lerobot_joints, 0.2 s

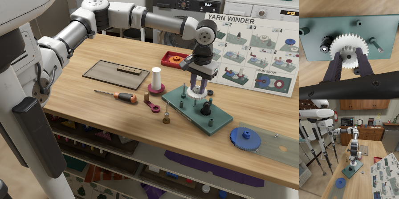R joints -7 98 96 93 82 84 114, 662 -346 926, 0 0 -100, 33 94 0, 29. Torso joints 656. Base. Camera -60 -451 1470, 71 29 -64, 37 -93 -1
{"j1.pos": -6.8, "j2.pos": 98.3, "j3.pos": 96.0, "j4.pos": 93.1, "j5.pos": 82.0, "j6.pos": 83.8, "j7.pos": 113.9, "grip.pos": 26, "t1.pos": 656.0, "forward.pos": 0.0, "left.pos": 0.0, "turn_left.pos": 0.0}

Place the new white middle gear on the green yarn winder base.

{"j1.pos": -6.7, "j2.pos": 97.0, "j3.pos": 96.9, "j4.pos": 93.2, "j5.pos": 83.4, "j6.pos": 82.9, "j7.pos": 113.7, "grip.pos": 17, "t1.pos": 669.9, "forward.pos": 0.0, "left.pos": -0.1, "turn_left.pos": 0.0}
